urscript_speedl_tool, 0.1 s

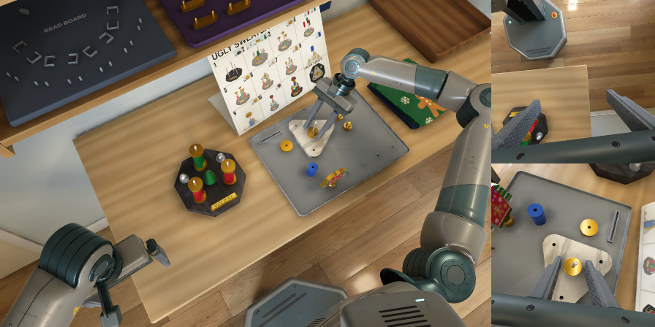R 215 1013 594, -34 89 -31, -67 1 74, 46. L -231 742 88, 0 100 0, -84 0 -55, 128. Base. Camera 1054, -1 91 42, 100 1 0

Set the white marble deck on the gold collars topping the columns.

speedl(in_tool([-0.003, -0.002, 0.004, 0.00, 0.00, 0.00]), a=5) # right
rq_move(164) # right
speedl(in_tool([0.000, 0.000, 0.000, 0.00, 0.00, 0.00]), a=5) # left
rq_move(0) # left
set_base([0.000, 0.000, 0.00])
